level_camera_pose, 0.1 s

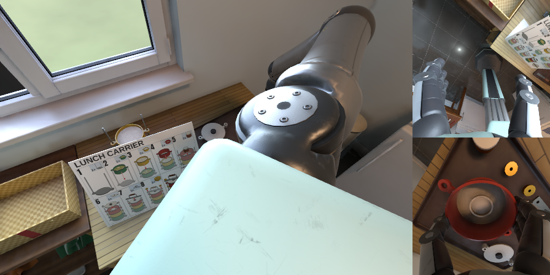R 279 738 617, 2 100 0, -20 0 -98, 116, tips 0 -67 146, 23 63 147, 0 67 147, -23 62 147. L -435 281 -29, 0 100 0, 50 0 87, 126, tips 0 76 145, 23 -74 147, 0 -74 147, -23 -74 147. Base. Head -60 54. Camera 1598, 0 81 58, 100 0 0
R570684404502600500480500402116t500500500i500500500m500500500r500500500 L391570243500600500550500587126t500500500i500500500m500500500r500500500 B500500500 E500500

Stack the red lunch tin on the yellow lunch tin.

R562675405502600500480500402101t500534502i500479502m500481503r500480502 L391570242500600500550500587126
